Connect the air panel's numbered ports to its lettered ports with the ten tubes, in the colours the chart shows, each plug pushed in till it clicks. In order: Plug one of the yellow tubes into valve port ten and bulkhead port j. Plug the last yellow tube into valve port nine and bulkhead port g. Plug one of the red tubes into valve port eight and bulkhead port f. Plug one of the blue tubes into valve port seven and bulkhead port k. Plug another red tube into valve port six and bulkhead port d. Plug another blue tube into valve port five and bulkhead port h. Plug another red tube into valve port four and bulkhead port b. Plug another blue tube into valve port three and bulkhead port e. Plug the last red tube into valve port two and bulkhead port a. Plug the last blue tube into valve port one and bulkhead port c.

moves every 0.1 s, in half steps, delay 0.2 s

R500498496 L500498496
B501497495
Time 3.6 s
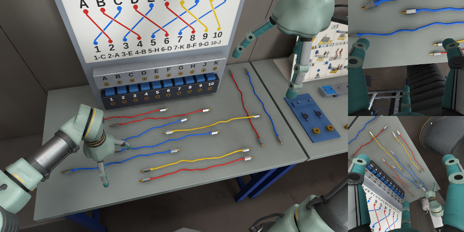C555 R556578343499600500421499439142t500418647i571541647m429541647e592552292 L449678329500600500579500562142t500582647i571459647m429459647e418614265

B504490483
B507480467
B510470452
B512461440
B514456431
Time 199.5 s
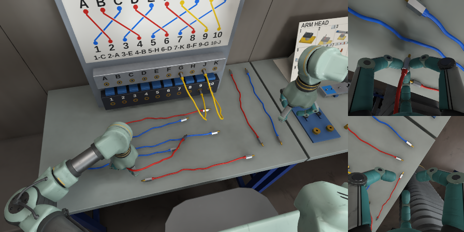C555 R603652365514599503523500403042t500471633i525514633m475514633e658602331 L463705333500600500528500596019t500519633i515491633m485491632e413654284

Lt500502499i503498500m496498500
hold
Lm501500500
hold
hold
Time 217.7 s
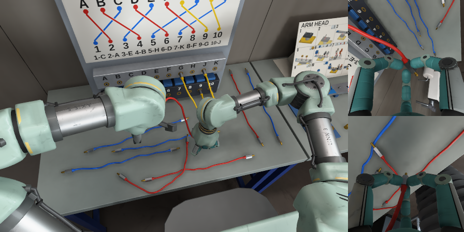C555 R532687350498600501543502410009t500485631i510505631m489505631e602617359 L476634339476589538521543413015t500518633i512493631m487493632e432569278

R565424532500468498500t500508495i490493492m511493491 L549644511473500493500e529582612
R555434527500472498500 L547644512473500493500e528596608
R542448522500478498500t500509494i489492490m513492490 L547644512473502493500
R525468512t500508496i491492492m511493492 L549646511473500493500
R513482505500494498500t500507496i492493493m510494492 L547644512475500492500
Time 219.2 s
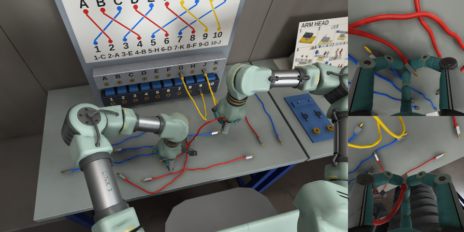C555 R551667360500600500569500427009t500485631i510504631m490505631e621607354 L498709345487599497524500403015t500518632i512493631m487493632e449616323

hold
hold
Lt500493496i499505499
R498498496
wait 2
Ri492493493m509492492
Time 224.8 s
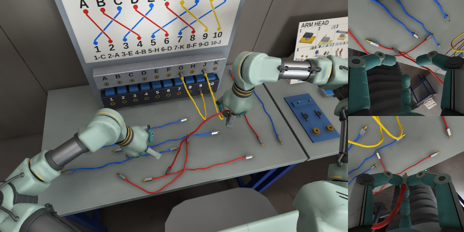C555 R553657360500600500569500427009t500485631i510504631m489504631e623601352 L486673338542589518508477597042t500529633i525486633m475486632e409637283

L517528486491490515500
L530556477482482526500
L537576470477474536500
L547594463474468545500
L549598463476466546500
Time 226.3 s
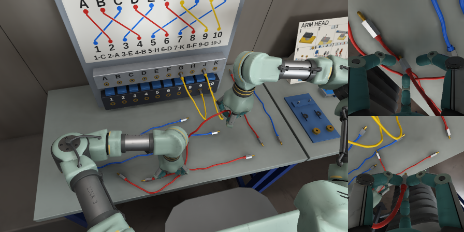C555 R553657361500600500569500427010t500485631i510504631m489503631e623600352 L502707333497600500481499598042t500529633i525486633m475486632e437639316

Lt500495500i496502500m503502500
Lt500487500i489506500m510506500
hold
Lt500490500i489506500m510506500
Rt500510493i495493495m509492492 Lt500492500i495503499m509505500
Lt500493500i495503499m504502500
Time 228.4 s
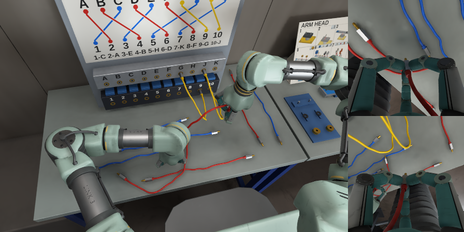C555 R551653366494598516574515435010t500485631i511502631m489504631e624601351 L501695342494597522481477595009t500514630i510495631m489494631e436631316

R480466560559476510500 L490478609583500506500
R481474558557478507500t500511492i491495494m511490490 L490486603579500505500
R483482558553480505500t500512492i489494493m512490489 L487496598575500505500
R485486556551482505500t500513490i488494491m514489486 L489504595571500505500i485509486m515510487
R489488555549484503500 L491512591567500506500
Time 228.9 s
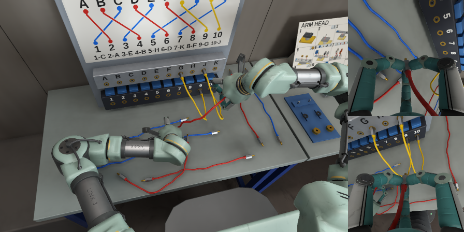C555 R545644382478580556582546467010t500485631i511502631m489504631e627609353 L499689371490563577484423561009t500514630i510495631m489494631e436647314

R495490555547486504500t500513491m514489487 L496518589563502506500e526554500
R511490555542488502500t500511492i490495493m512490489 L510520585559502506500e543548512
R529492551538490502500t500512492i489494492m513489488 L528520582551502505500e561542524
R554494543528494501500t500513491i488494491m514489487 L555516569536502503500e577538533
R573494531516496500500t500511492i490495493m512490489 L574510557522502502500
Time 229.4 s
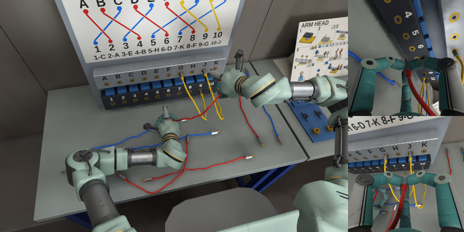C555 R543642394469558575583555492010t500485631i511502631m489504631e630620353 L497690390488524596487403522009t500514630i510495631m489494631e440658313

R576494521t500509494i494497496m508491492 L589506546
R568496514 L590504540
R547498508502500500500 L584502534
R527498505 L572502533e579500527
L555500529e566494522
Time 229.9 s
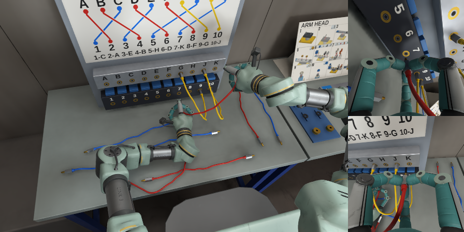C555 R557641402466548581583556502010t500485631i511503631m488503631e645627347 L513693404488506599489401505009t500514630i510495631m489494631e459665321

R500496498 L540498524
L526498518
L517498510i485510486m515511487
Lt500488492i483510485m518510486
hold
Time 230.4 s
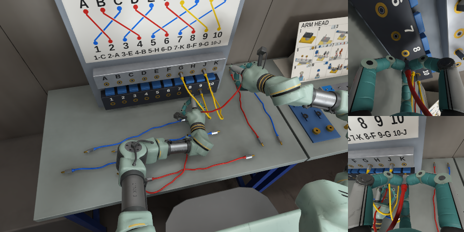C555 R561641403466547582583556502010t500485631i511503631m488503631e648628344 L526693411488507599489401505009t500514630i510495631m489494631e473665325

hold
L498496498
hold
R498496496t500508495i493498496m509492492
R496496496 L496496498t500488493i483509486m517509487
hold
R496496496
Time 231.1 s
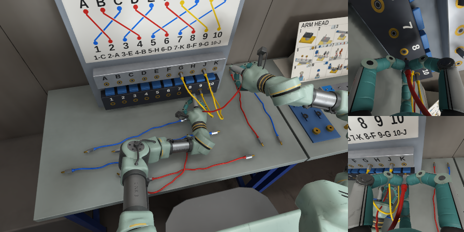C555 R561641403467547582583556502010t500485631i511503631m488503631e648628344 L527693412488507599489401505009t500514631i510495632m489494631e474664325

hold
Li484509486m517509487
Lt500489493i484509487m516509488
L498498502500498500500
L495500513500496500500t500490494i485509488
L492500523500494500500m515509489
L489500529500494500500i485508488
L491500527500494502500
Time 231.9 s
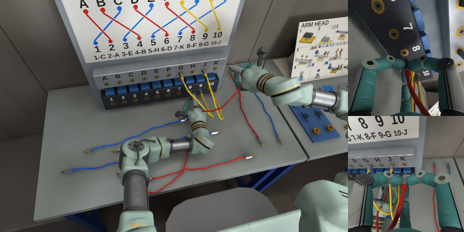C555 R561641403467547582583556502010t500485631i511503631m488503631e648628345 L526694413487507599489401505009t500514631i510495632m489494632e475664326

L492502521m515508489
L493502515
L495502515i486508489m514508490
L494502517
L492500523
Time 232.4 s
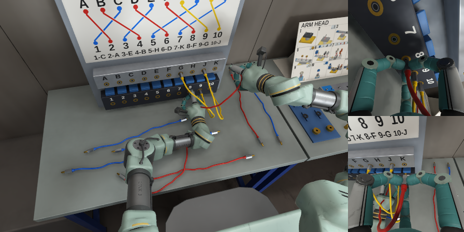C555 R561641403467547582583556502010t500485631i511503631m488503631e648628345 L524694418484506598490401505009t500514631i510495632m489494632e478664326

L492500523
L492498525
L492498523
hold
Lt500489494i484508488m515509489
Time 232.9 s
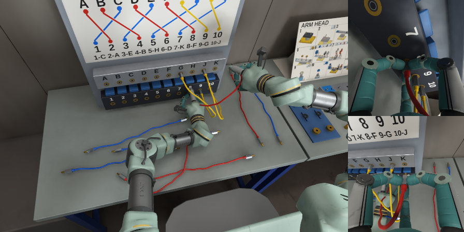C555 R561641403467547582583556502010t500485631i511503631m488503631e648628345 L524695421484506598490401505009t500514631i510495632m490494631e480663327

Li484509487
Lt500488493m516509488
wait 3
L496496502i483509487m516510488
L499494492
L499492490
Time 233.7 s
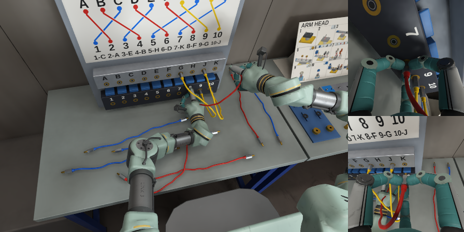C555 R561641403467547582583556502010t500485631i511503631m488503631e648628345 L524695422484506598490401505009t500514631i510495631m490494631e480663327

hold
hold
Lt500489493i485508488m515509489
Lt500490493m514508489
Ri493498496m510492491 Lt500491494i486508489m513508490
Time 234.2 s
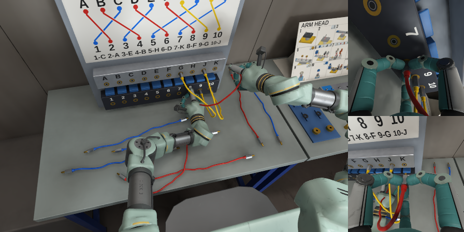C555 R560641404467547582583556502010t500485631i511503631m488503631e648628345 L524695421484507598490401505008t500514632i510495632m490494632e479663327

Lt500493495i488507491m511507492
Lt500497498i495503497m505503497
L498494496t500501500i501500500m500500501
L498494498t500502500i502499500m499499500
L498496500t500503500i503498500m498499500
Lt500504500i503498500m497499499
L498498498t500510500i510494499m490495499
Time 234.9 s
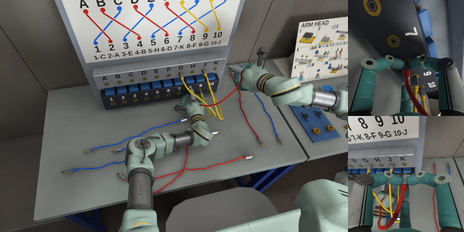C555 R561641403467547582583556502009t500485631i511503631m488503631e648628345 L524694421484507598490401505011t500515632i511494633m489492633e479663327

L499498486t500512500i513493499m486493499e496496500
L497496470i511494500m489494500e488500499
R494496497 L491496447t500505501
R489494495 L479496426498500498500t500502500
R469494493 L463490403494500497500
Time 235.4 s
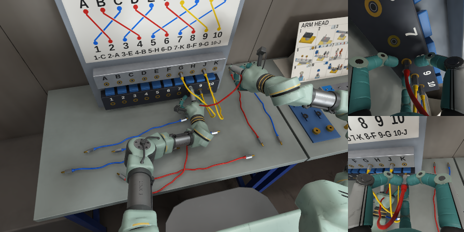C555 R561641403467547582583556502009t500485631i510503631m488503631e648628345 L524694420484507598490401505038t500527632i523487632m477486632e478663327

R447494489504500502500 L449480388485500495500
R416494488506500501500 L442466377473500495500e396500464
R392494484508500501500 L441454371463500491500e400490463
R378492484510500501500 L441446369455498492500e414492462
R372490482510500503500 L437442371453496494500e430498462
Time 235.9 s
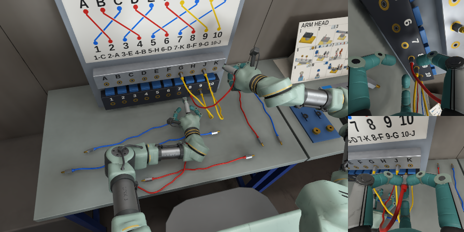C555 R553640402466546582583556503009t500485631i511503631m488503631e641628349 L516692399484515598487402513042t500529632i525486633m475485632e460667320

R376490484510500503500 L434444382454492498500e447500469
R384492483508500503500 L432446394458490502500
R402492485508500501500 L437454412460492504500e469484487
R418494488508500501500 L443460427462492504500e460438502
R431496491506500501500t500508496i487496492m514495492 L450464438462494504500e455380514
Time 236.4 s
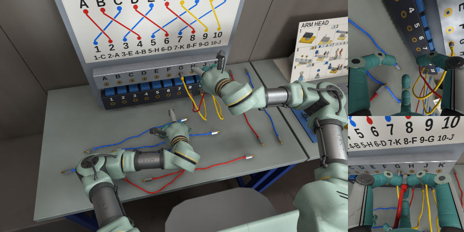C555 R525639399466539585582557507010t500485631i511503631m488503631e614627359 L502681372483547586482412545042t500529632i526486633m475485632e444666313

R435498492506500501500 L450466442462492504500e445344511
R437514494510498503500 L444464435456492502500e443340493
R440532498516498504500 L435458426450490499500
R452560507523500506500t500508496m513494491 L441460431456492498500
R469578515527500507500i488495492 L455468450470494499500
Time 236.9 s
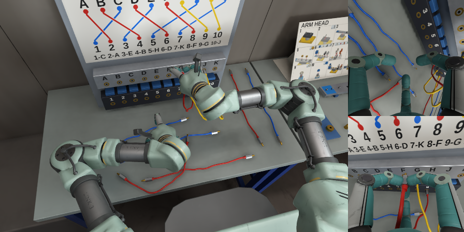C555 R507640398465533588581558511009t500486631i510504632m489505632e595630361 L488674356477572566481430569042t500529632i526486633m475485632e431636311

R486588519527500507500 L475480474484498502500
R494584521527498505500 L491488491
R498568520523500506500t500507496i489495492m512494492
R498550518518500504500i489496493m511494493
R497530512t500506496
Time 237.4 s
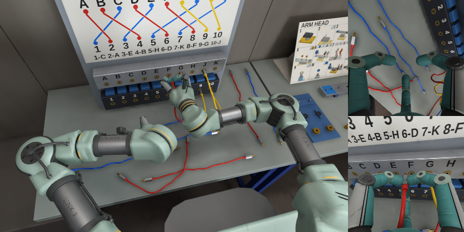C555 R501655401464516592579558521009t500486632i511504632m489505632e592644359 L480669347476582552479444580042t500529632i526486633m475485632e426627307

R499518508506498501500
R500506504504500502500i490496493
R502502502m511495493
hold
hold
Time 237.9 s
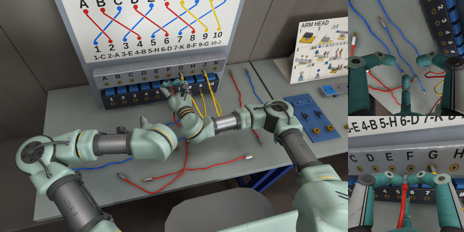C555 R500663405463507593577558526009t500486632i511504632m489506632e591649358 L480669347476582551479444580042t500529632i526486633m475485632e426627307

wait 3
R506496499t500506497 L504498496
L506498495
Ri490496494
Rm510495494
hold
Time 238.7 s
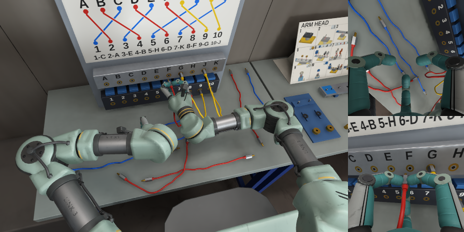C555 R501663405464506593577558526009t500486632i511504632m489506632e592649358 L480669347476582551479444580042t500529632i526486633m475485632e426627307

hold
R501498508504508502500
R502498518506516501500
R498500524508520501500t500505497i491497494m509495494
R498498524508516501500
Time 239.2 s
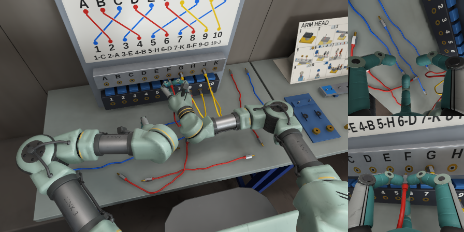C555 R501663406466505594578558525009t500486632i511504633m489506633e591650358 L481669347476582551479444580042t500529632i526486633m475485632e426626307

R498496522
R498496518502504500500
R498496518
R498498516
R498496520
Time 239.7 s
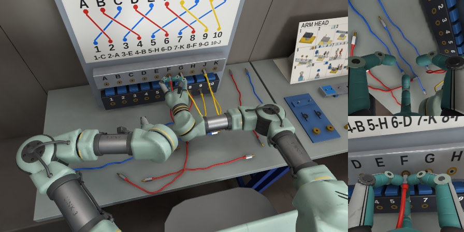C555 R500663412474501597579557520009t500486632i510504632m489506633e585652357 L480669347476582551479444580042t500529632i526486633m475485632e426626307

R496498522t500506496i489496493m511494493 L502498500
R496498522t500508495i488495492m512493491
R496498522i487494491m514492491
R498498520t500509495i486493490m515492490
Ri485492489m515492489
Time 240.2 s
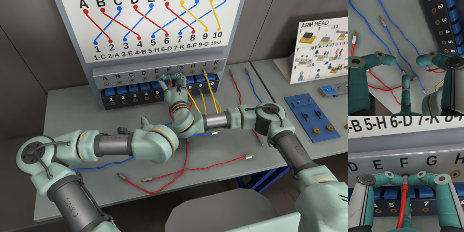C555 R500663415475501597580557520009t500487631i510505632m489506632e584651357 L481669346476582552479444580042t500529632i526486633m475485632e426627307

hold
Rt500509494
hold
R501498508
R502498500
R503496490
R503496488
hold
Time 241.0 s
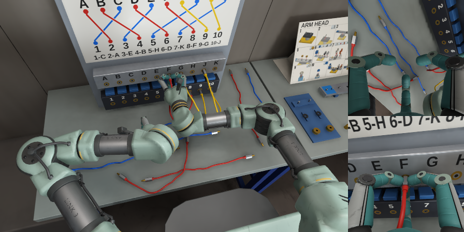C555 R500663415474501597580557520009t500487631i510505632m489506632e584650357 L481669347476582551479444580042t500529632i526486633m475485632e426627307

Rt500508495i486493490m514492490
Rt500509495i486493489m515492489
Rm514492489
Rt500508495i487494490m514493490
Rt500505497i492496494m508495494 L496500498498498500500
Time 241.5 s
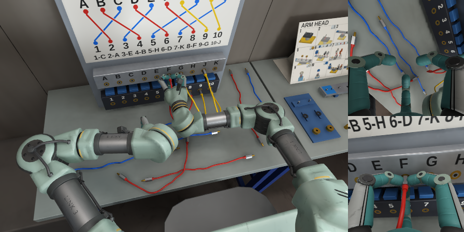C555 R500663415475502597580557520009t500487632i510505633m489506633e584651357 L481669347476582551479444580042t500529632i526486633m475485632e426626307

R501496494t500501499i498499499m502499499 L476510500492498499500
Rt500499500i501500500m499500500 L448522505484496496500
R500496496t500497500i502501500m498501500 L411540511473494493500
R500496498t500496499i503502499m497502499 L379554516465492489500e444586421
Rt500494499i507504499m494504499 L357564520459490488500
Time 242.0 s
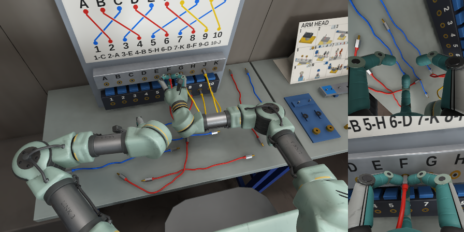C555 R500663414475501597580557520012t500485632i511505633m488506634e584651357 L475672348476586546477449583042t500529632i526486633m475485632e423629304

R503496494t500487500i514509499m487508499 L347570521455490488500
R508496483t500489501i512508500m489507500 L345570521455490488500
R519490466 L355566518457492490500
R533476449 L377556516463492491500
R548458433498498500500i501501500 L407542511471494495500
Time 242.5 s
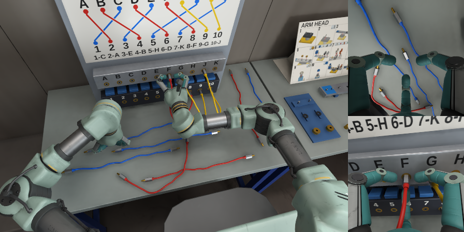C555 R500662412474502597580557520041t500472632i524514632m476514633e586652357 L439689351484598510466485593042t500529632i526486633m475485632e413645287

R563436424490496499500e559488506 L442524508482496498500
R573418419482490496500 L472510503
R576402412473484493500 L492500501498500500500
R574402411465480491500
R568406411459478490500
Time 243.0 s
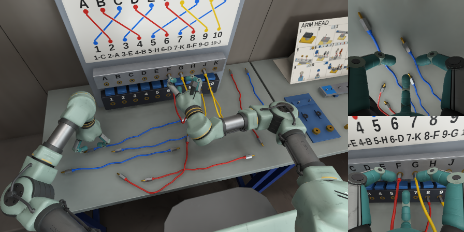C555 R511651398470509595580557519043t500471633i525515632m475515633e595651358 L426696353487599495463500593042t500529632i526486633m475485632e414647288

R566420409451476493500e565402504
R569438403442474500500
R576456394430476507500
R584478391417482512500 L504496498
R589502397409492513500
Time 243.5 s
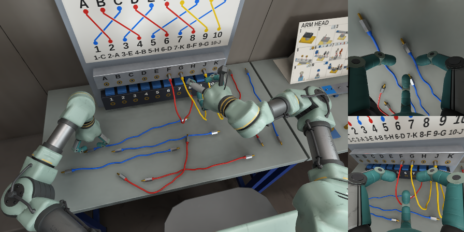C555 R526635378455542579579560513043t500471633i525515632m474515633e611633359 L426696353487599495463500593042t500529632i526486633m475485632e414647288

R590530415405504513500
R589558439405516511500
R589584467402528507500
R587600486404538503500
R584606496410546501500
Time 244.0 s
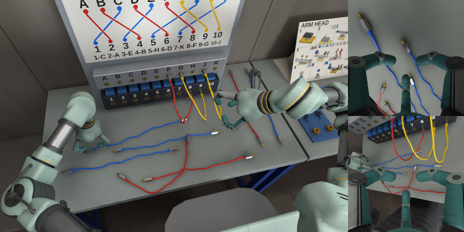C555 R545642358449577537573562471043t500471633i525515632m474515633e636622351 L426696353487599495463500593042t500529632i526486633m475485632e414647288

R574598499421546497500
R560576498438538498500
R540550498458526500500
R522524498478514500500
hold
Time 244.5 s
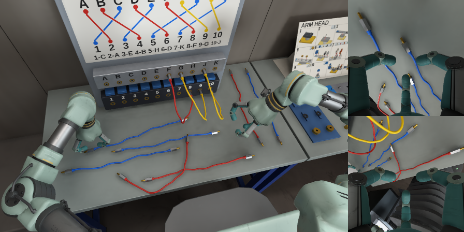C555 R562664357454589498553526419043t500471633i525515632m474515633e654634340 L426696353487599495463500593042t500529632i526486633m475485632e414647288

hold
hold
hold
R500498498
hold
R498500498
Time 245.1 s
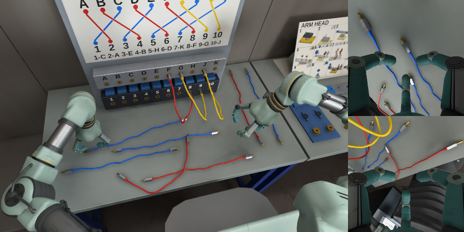C555 R563665357454589496551523417043t500471633i525515632m474515633e654635340 L426696353487599495463500593042t500529632i526486633m475485632e414647288

hold
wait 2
L496510498t500496500i497501500m502501500
L492526497500498500500t500494500i495502500m504502500e508528501
Re492508505 L485548495500496500500t500494500
L481562494500496500500i496502500m504502501
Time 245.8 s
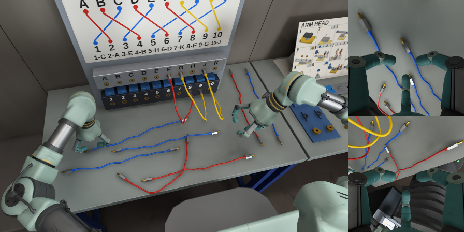C555 R563666357454589496551523417043t500471633i525515632m474515633e654635340 L426696353487599495463500593042t500529632i525486633m475485632e414648288

L483562494500496500500t500501500i499501499m501501500
L485552495t500499499i496503498m503502498
L494534497t500501500i499501500m501501500
L496522496t500499499i496502499m504502499
Lt500500501i500500501m500500501
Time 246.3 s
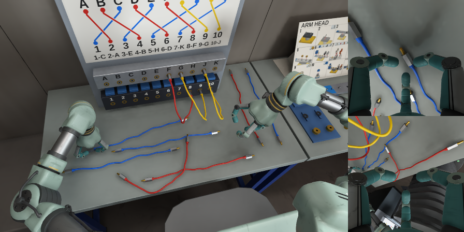C555 R563666357454589496551523417043t500471633i525515632m474515633e654636340 L422708352488599494460500592031t500524632i520488632m479488632e415656286

Lt500497499i497502498m503502498
L502498498t500499501i502499501m499500501
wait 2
Lt500495500i496502501m503502501
Li496502500
Lt500495500i496503500m504502501
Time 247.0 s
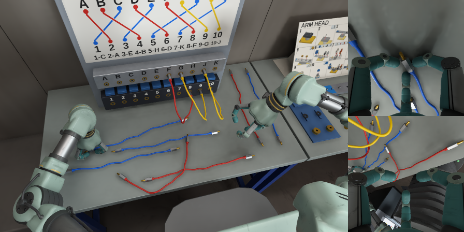C555 R563666357454589496551523417043t500471633i525515632m474515633e654636340 L422712352487599495460500592027t500522633i519489632m482490632e416658286

Lt500499500m504502500
Lt500501500i500501500m501500500
Lt500499498i497502498m502502498
Lt500497498i495503497m503502497
hold
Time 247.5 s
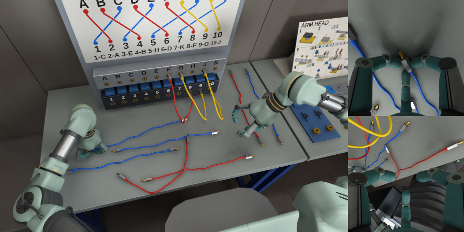C555 R563666357454589496551523417043t500471633i525515632m474515633e654636340 L422711352487599495460500592019t500518633i516491633m485491633e416658286

L502492498t500496498m504503498
L502484500m503503499
L498468498502500502500i499502499
L487448495504500502500t500496499i499503499
L463424488508502503500
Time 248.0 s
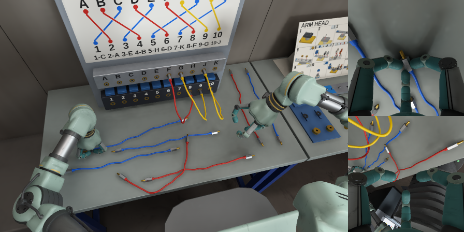C555 R563666357454589496551523417043t500471633i525515632m474515633e654636340 L422711352487599495460500592015t500517632i512492631m488492631e416658286

L430402479515504505500
L405382471523504506500
L396366468527506507500t500496498i498504499m502504498
L415348472531506509500
L452332482531508509500
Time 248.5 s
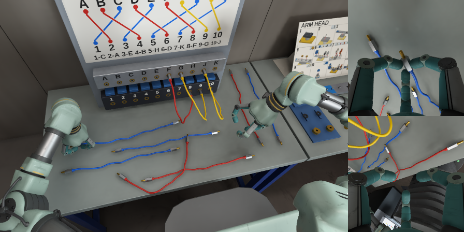C555 R563666357454589496551523417043t500471633i525515632m474515633e654636340 L412694350484599503462491592015t500517632i512492632m488492632e409649279

L495318492531508511500
L532312501531508511500
L557310507531506511500
L573314511531506509500t500495497i499504498
L586316514531508509500m502504498
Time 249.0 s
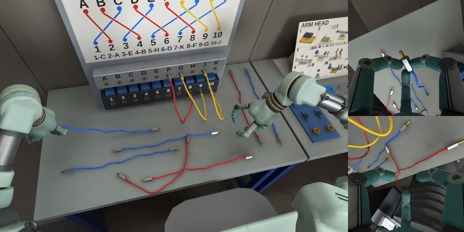C555 R563666357455589496551523417043t500471633i525515632m474515633e654636340 L403653347477593530470464588014t500517633i512492632m488493632e404630270

L590320515531508511500t500494496m502505497
L594324513529506511500i498505498
L597332509529506509500e539386532
L608352492525506508500t500495497e540384514
L618382471519504506500m503505497e538390498
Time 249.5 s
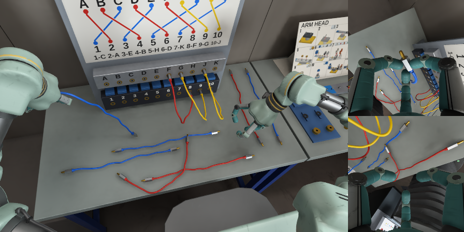C555 R563666357455589496551523417043t500471633i525515632m474515633e654636340 L420617351473582550477444580014t500517632i512492632m488493632e408613276

L632420449513504505500e541390484
L644454434
L655476435
L662488450t500494496m503506496
L668494476m502506497
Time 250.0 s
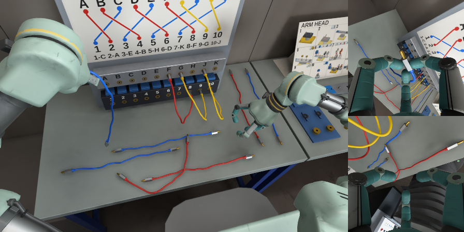C555 R563666357454589496551523417043t500471633i525515632m474515633e654635340 L446593346470573561483433572014t500517633i512493632m488493632e416587274

L675496499
L678498515
L677498521500500498500e641434571
L665498520e639452565
L642498517e624466554
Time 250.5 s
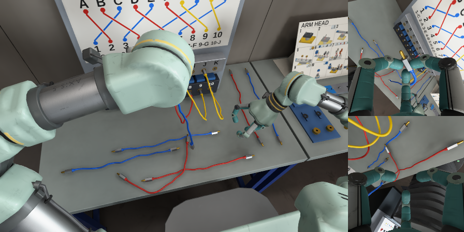C555 R563666357454589496551523417043t500471633i525515632m474515633e654636340 L484592341470573561483433572014t500517632i512493632m488493632e438566281

L603500510e592482539
L559504504
L520518498
L491538495
L475562492
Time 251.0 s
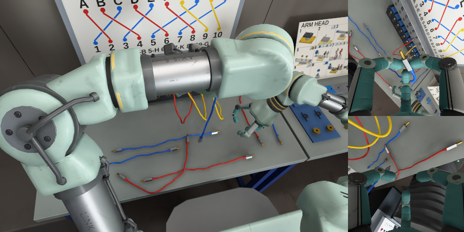C555 R564666357454589496551523417043t500471633i525515632m474515633e654636340 L513592346470574561482433572014t500517632i512493632m488493632e463557291

L465580491
R494500497 L459590488
R481502494 L451588487498500498500
R461508488 L436574484494500499500
R438514482 L420554484490500497500
